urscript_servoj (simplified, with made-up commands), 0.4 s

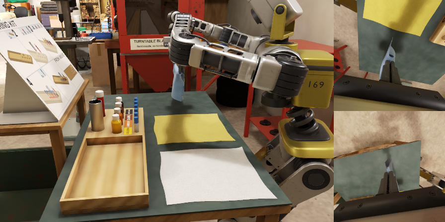R joints 99 56 -79 83 -82 108 -80, 473 -325 176, -3 9 -100, -93 -36 0, 2. L joints 101 -5 -79 76 -84 92 14, 406 -133 177, 6 -16 -98, 93 36 0, 2. Torso joints 306. Base. Camera 193 995 453, 22 -90 -37, -97 -24 -1
right: servoj([1.7198, 0.9696, -1.3731, 1.4568, -1.4238, 1.8842, -1.4040])
right: rq_move(250)
left: servoj([1.7638, -0.0849, -1.3820, 1.3254, -1.4602, 1.6111, 0.2383])
left: rq_move(250)
set_torso([0.306])
set_base([0.000, 0.000, 0.0000])

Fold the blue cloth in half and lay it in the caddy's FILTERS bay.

right: servoj([1.7204, 0.9626, -1.3743, 1.4521, -1.4268, 1.8857, -1.4033])
right: rq_move(255)
left: servoj([1.7634, -0.0801, -1.3815, 1.3305, -1.4591, 1.6128, 0.2387])
left: rq_move(246)
set_base([0.000, 0.000, 0.1504])
